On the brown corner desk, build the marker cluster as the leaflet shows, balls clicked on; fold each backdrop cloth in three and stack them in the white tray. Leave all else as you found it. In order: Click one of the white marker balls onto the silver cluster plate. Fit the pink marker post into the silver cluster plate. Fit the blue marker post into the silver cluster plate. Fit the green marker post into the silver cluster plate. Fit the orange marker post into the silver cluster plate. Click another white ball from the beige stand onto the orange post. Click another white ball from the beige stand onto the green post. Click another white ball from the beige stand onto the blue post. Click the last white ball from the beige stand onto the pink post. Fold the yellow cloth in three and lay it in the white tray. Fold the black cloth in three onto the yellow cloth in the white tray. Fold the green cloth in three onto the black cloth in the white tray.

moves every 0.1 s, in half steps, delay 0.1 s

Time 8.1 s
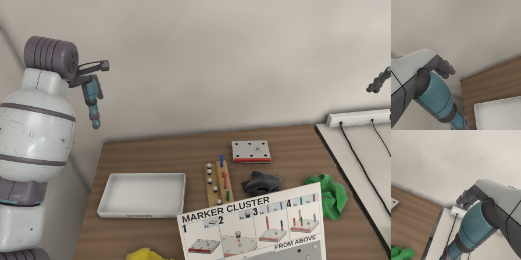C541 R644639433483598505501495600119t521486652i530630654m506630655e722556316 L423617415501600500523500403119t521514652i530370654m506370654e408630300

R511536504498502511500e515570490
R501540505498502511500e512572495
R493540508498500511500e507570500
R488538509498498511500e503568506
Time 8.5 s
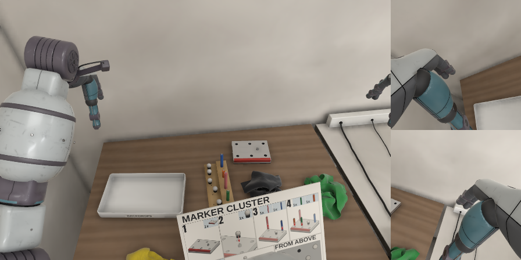C541 R646646434475597504503497600119t521486652i530630654m506630655e725569314 L423617415501600500523500403119t521514652i530370654m506370654e408630299

R477544507497498510500
R471542511498496511500
R461542512498494511500e491570520
R450540515498492511500e488562528
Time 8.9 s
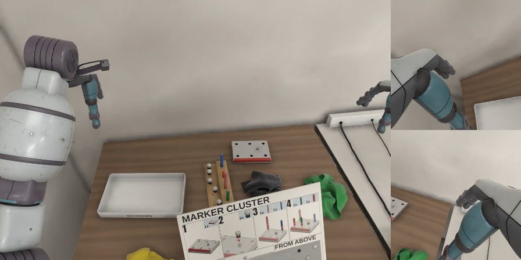C541 R641655436468595501500499600119t521486652i530630654m506630655e726584316 L423617415501600500523500403119t521514652i530370654m506370654e408629299

R437536516499492509500e484562535
R424536518498490511500e477568542
R421536516498488511500e476562541
R421530516499486509500e472554544
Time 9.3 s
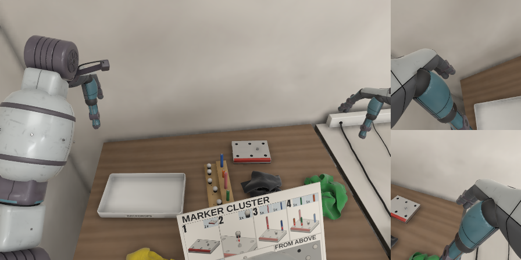C541 R628662439461592498494500600119t521486652i530630654m506630655e722598323 L423617415501600500523500403119t521514652i530370654m506370654e408630300

R416530513500486507500e466552550
R409524514500486507500e464544553
R404520513499486506500e461538558
R400516513500484504500e457532561
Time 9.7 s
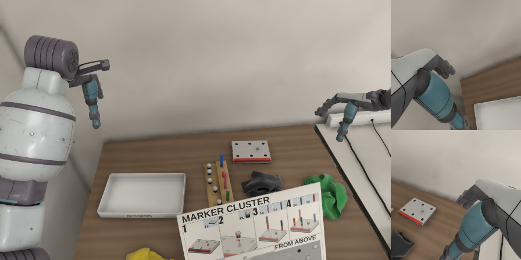C541 R612667441457590494485500599119t521486652i530630654m506630655e716608333 L423617415501600500523500403119t521514652i530370654m506370654e408630299

R397512509501482503500e455526561
R397506509502482504500e452520562
R397506505502482501500e451514564
R397502505503480499500e448508565
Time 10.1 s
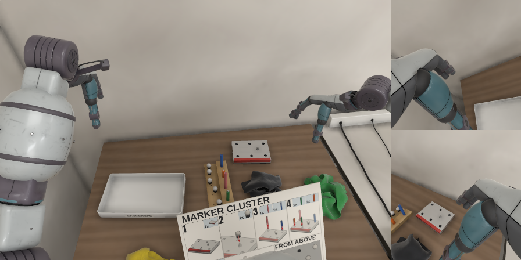C541 R588670443456589488471499596119t521486652i530630654m506630655e706614346 L423617416501600500523500403119t521514652i530370654m506370654e408630299

R398496503503480499500e446500564
R400494501504480498500e446496561
R405494500505482496500e446490561
R408490499506482497500e445484558
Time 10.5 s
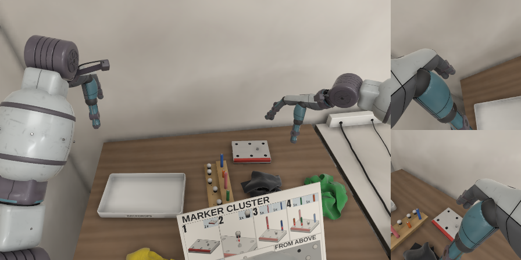C541 R567669444460590483458498591119t521486652i530630654m506630655e695615359 L423617416501600500523500403119t521514652i530370654m506370654e408630299

R413490498508482495500e446480556
R418486498507482492500e445474554
R423490497507482492500e444472553
R426486496507482492500e447466547
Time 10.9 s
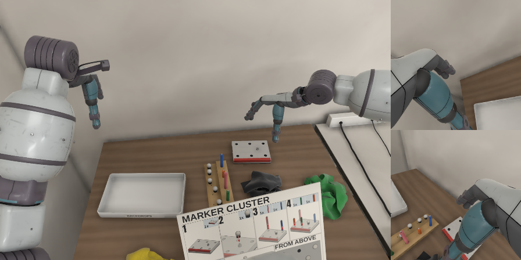C541 R550668443466592482446496584119t521486652i530630654m506630655e683611371 L423618415501600500523500403119t521514652i530370654m506370654e408630299

R433488495508484491500e446464545
R438486496508484491500e448462541
R444486497508484491500e450460538
R449488496509486489500e452460534
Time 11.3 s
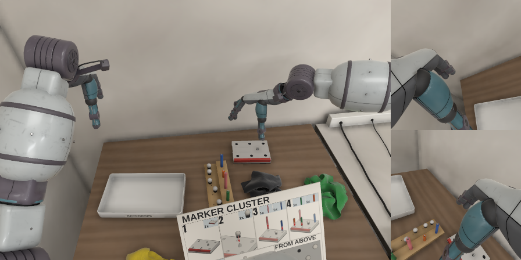C541 R536665442474595484436496577119t521486652i530630654m506630655e672603381 L423617416501600500523500403119t521514652i530370654m506370654e408630299

R454486499511486490500e454456531
R459486499509488489500e456456527
R462488501508488491500e458458524
R465488500508490491500e460460521
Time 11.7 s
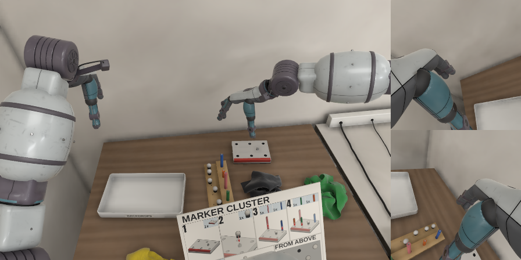C541 R528663442483598488429496570119t521486652i530630654m506630655e662595387 L423617416501600500523500403119t521514652i530370654m506370654e408630299

R471488502508490491500e464460518
R476488502508492491500e465460516
R480490502508492491500e469464514
R480488502508492491500e471466511
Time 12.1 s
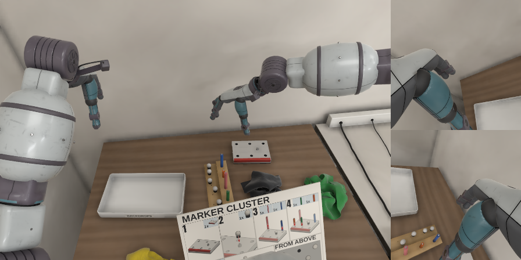C541 R522661442490599493424497565119t521486652i530630654m506630655e655586391 L423618416501600500523500403119t521514652i530370654m506370654e408630299

R485490503507494492500e472468509
R486490504506496494500e474470508
R490494506504496493500e478474506
R491494504504496493500e480478507
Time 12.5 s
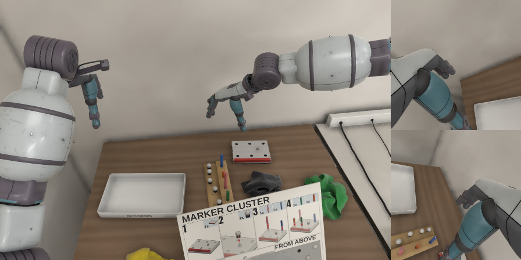C541 R519659443496600497421499562119t521486652i530630654m506630655e649580393 L423617415501600500523500403119t521514652i530370654m506370654e408630299

R491492504505496496500e484480504
R495496501504498498500e489486503
R496496502502498497500e490488501
R497496501502498497500e492490502
